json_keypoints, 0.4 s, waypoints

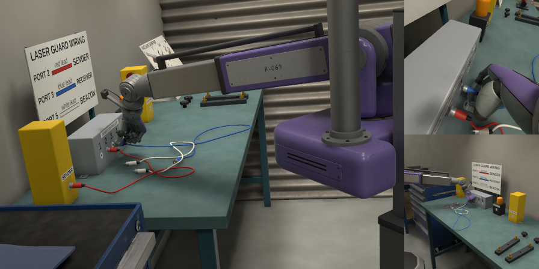R 796 300 41, 8 49 -87, 69 -66 -31, 0, tips 18 36 104, 19 59 104, 7 33 70, -8 29 64, -17 31 56. Base. Camera -683 840 527, 83 -47 -29, -52 -85 -11
{"arm": {"points": [786.1, 241.5, 145.0, 789.4, 306.8, 43.8, 803.1, 293.6, 37.7], "thumb": [17.9, 36.0, 103.8], "index": [18.9, 58.6, 103.5], "middle": [6.8, 32.5, 70.0], "ring": [-8.0, 28.7, 64.3], "little": [-17.0, 30.6, 56.5]}, "base": [0.0, 0.0, 0.000]}

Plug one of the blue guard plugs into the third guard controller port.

{"arm": {"points": [789.2, 246.3, 145.2, 792.4, 311.4, 43.9, 806.1, 298.2, 37.9], "thumb": [20.8, 55.0, 91.7], "index": [22.9, 40.5, 90.4], "middle": [6.9, 32.5, 69.5], "ring": [-7.7, 29.2, 63.6], "little": [-17.0, 30.6, 57.5]}, "base": [-0.1, 0.1, 0.000]}
